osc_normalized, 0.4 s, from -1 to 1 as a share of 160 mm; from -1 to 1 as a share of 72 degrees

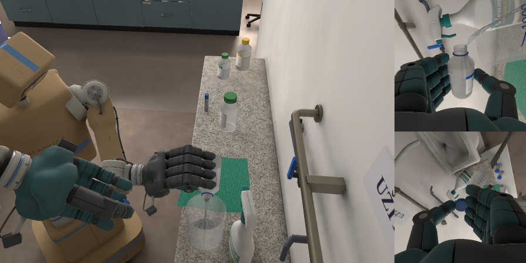R 700 36 1227, 39 60 -70, -86 -5 -51, 22, tips 0 -25 178, 43 23 183, 14 23 183, -14 23 183, -43 23 183. L 666 301 1066, 65 76 0, -15 14 -98, 54, tips 0 44 180, 43 -36 183, 14 -36 183, -14 -36 183, -43 -36 183. Camera 1040 -38 1735, -55 45 -70, 64 77 0

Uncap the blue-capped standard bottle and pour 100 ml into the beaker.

[0.000, 0.000, 0.000, 0.000, 0.000, 0.000, 0.91, 0.000, -0.007, 0.006, 0.000, 0.000, 0.000, 0.000, -0.008, -0.005, 0.000, -0.008, -0.005, 0.000, 0.000, 0.000, -0.008, 0.006, -0.009, -0.036, -0.037, 0.000, 0.49, 0.000, 0.000, 0.000, 0.000, 0.000, 0.000, 0.000, 0.000, 0.000, 0.000, 0.000, 0.000, 0.000, 0.000, 0.000]
